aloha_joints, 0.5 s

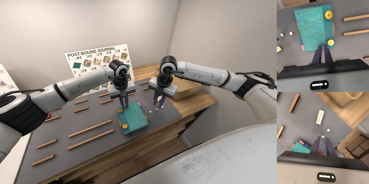R joints 62 55 -65 115 -104 97 112, 409 -251 74, 0 0 -100, -84 -55 0, 25. L joints 79 -3 -86 67 -101 90 -108, 477 -65 58, -1 0 -100, -5 100 0, 13. Torso joints 357. Base. Camera 145 -28 526, 64 -24 -73, -35 -94 0
[1.377, -0.044, -1.504, 1.167, -1.771, 1.567, -1.882, 0.10, 1.083, 0.967, -1.142, 2.008, -1.811, 1.695, 1.958, 0.19, 0.357, 0.000, 0.000, 0.000]

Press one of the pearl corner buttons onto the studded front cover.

[1.374, -0.046, -1.507, 1.161, -1.775, 1.562, -1.885, 0.05, 1.014, 0.959, -1.179, 1.986, -1.886, 1.621, 1.948, 0.19, 0.357, 0.000, 0.000, 0.000]
